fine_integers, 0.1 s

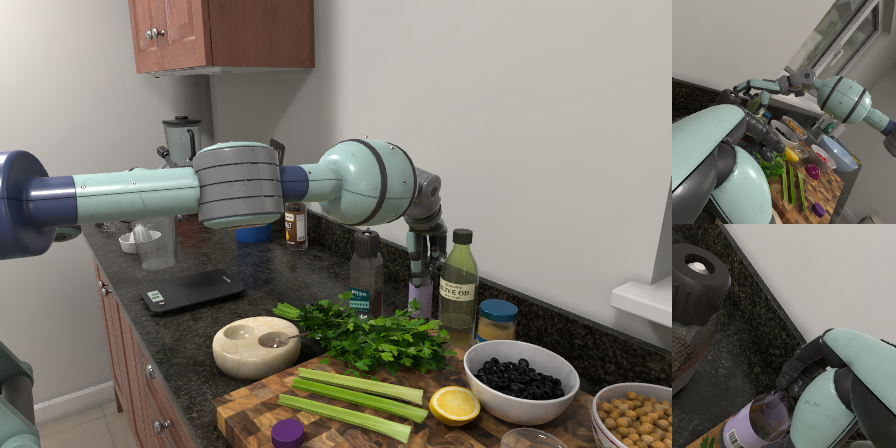R 783 -247 144, 3 -3 -100, 86 51 1, 56, tips 15 11 124, 23 82 125, 7 82 126, -10 40 66. L 475 65 254, -48 -84 -27, -85 51 -9, 85, tips -2 2 122, 21 -99 125, 4 -98 125, -12 -99 122. Camera 178 -847 486, 54 80 -28, 83 -56 -1
78308,-24730,14380,15399,26913,-230,5638,1529,1081,12422,2346,8204,12537,677,8234,12562,-982,3995,6555,47453,6501,25384,8862,-17006,7917,8512,-167,162,12221,2104,-9872,12546,422,-9827,12520,-1243,-9922,12170

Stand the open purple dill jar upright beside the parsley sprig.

77807,-24488,18178,15403,26949,-84,5676,1535,1025,12421,2343,8289,12536,674,8243,12559,-980,3995,6566,47439,6519,25390,8853,-17003,7931,8483,-166,247,12226,2099,-9876,12543,431,-9807,12487,-1251,-9944,12184
